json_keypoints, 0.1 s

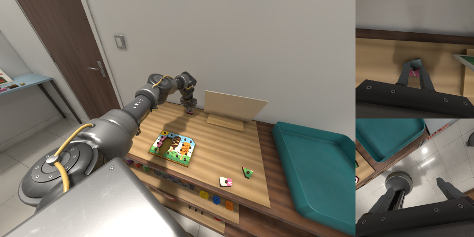R 421 -426 321, 0 0 -100, 0 -100 0, 110. L 742 472 40, 34 5 -94, 16 -99 0, 24. Base. Head 41 39. Camera 115 56 568, 59 50 -64, 65 -76 0
{"right": {"points": [420.9, -426.2, 440.7, 420.9, -361.2, 320.7, 420.9, -491.2, 320.7]}, "left": {"points": [702.1, 465.7, 153.3, 745.9, 450.4, 40.4, 738.9, 494.0, 40.4]}, "base": [0.0, 0.0, 0.000], "head": [0.709, 0.689]}

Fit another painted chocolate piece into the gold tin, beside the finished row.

{"right": {"points": [421.0, -426.1, 440.7, 421.0, -361.1, 320.7, 421.0, -491.1, 320.7]}, "left": {"points": [702.2, 465.6, 153.0, 744.8, 458.3, 40.2, 740.3, 486.1, 40.2]}}
